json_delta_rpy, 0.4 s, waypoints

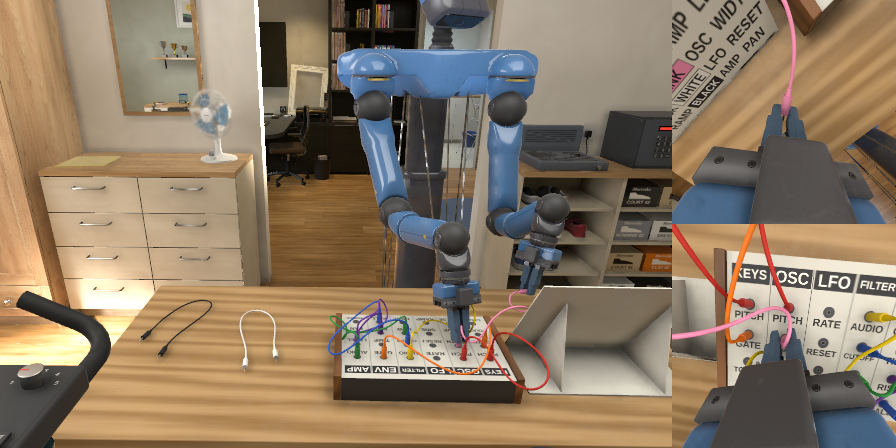R 682 -45 887, 33 9 -94, 26 -97 0, 10. L 493 182 905, 19 -21 -96, -81 -59 -3, 10. Base. Camera 1521 -324 1469, -94 0 -35, -1 100 1

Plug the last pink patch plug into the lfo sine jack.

{"right": {"position": {"x": -0.6, "y": 0.6, "z": 5.3}, "rotation": {"roll": -0.3, "pitch": 0.2, "yaw": 0.2}, "grip": 0.23}, "left": {"position": {"x": -0.1, "y": 0.0, "z": 0.6}, "grip": 0.00}, "base": {"forward": -0.7, "left": 0.0, "turn_left": 0.0}}
